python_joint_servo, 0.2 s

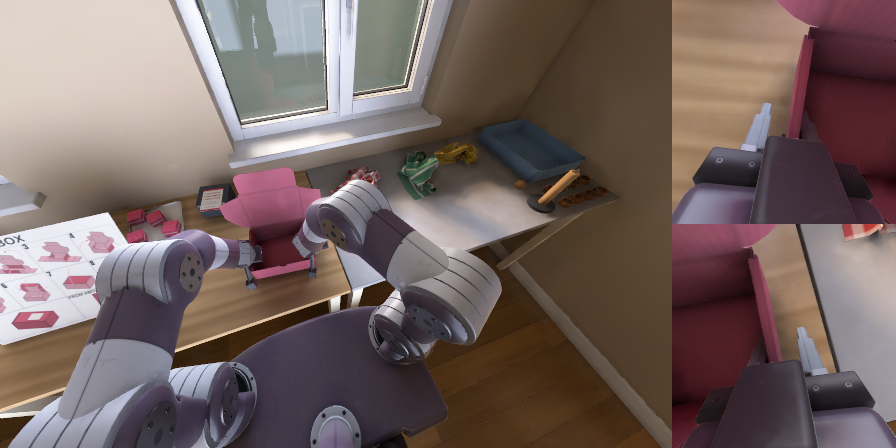R joints -27 -3 74 85 -85 20 113, 426 -90 813, 46 -15 -87, -13 -99 10, 37. L joints -12 -8 82 78 -92 8 94, 456 133 812, 48 4 -88, -13 -99 -11, 37. Torso joints 644. Base. Camera 10 -24 1511, 56 -20 -81, -33 -94 0
right.servo_j([-0.466, -0.046, 1.299, 1.478, -1.480, 0.351, 1.977])
right.gripper.move(0.037)
left.servo_j([-0.218, -0.132, 1.434, 1.365, -1.611, 0.139, 1.642])
left.gripper.move(0.037)
torso.move(0.644)
base.move(0.000, 0.000, 0.000)

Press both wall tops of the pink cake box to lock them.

right.servo_j([-0.466, -0.019, 1.306, 1.456, -1.482, 0.365, 1.977])
right.gripper.move(0.036)
left.servo_j([-0.218, -0.099, 1.479, 1.292, -1.623, 0.153, 1.647])
left.gripper.move(0.036)
